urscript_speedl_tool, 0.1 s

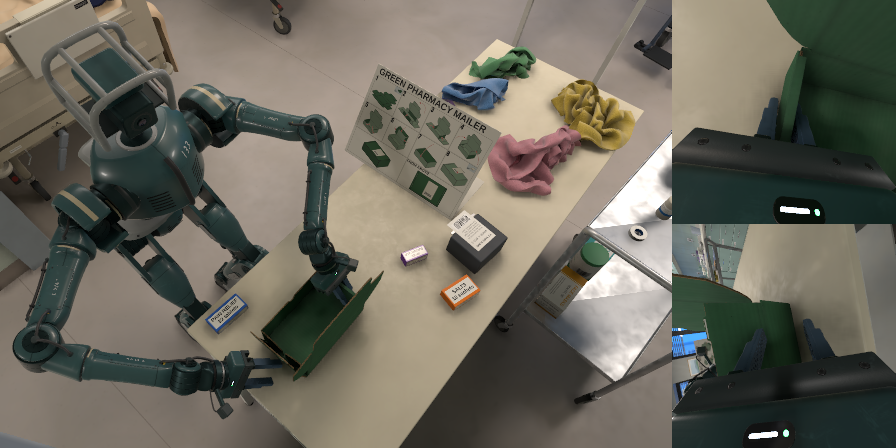R -152 1187 317, 83 52 18, -39 79 -47, 52. L 34 1227 529, 42 83 -35, -63 -1 -78, 18. Base. Camera 1248, 0 85 53, 100 0 0

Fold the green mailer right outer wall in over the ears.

speedl(in_tool([-0.007, -0.048, 0.018, -0.27, 0.00, -0.16]), a=5) # right
rq_move(143) # right
speedl(in_tool([0.000, 0.000, 0.000, 0.00, 0.00, 0.00]), a=5) # left
rq_move(214) # left
set_base([0.000, 0.000, 0.00])
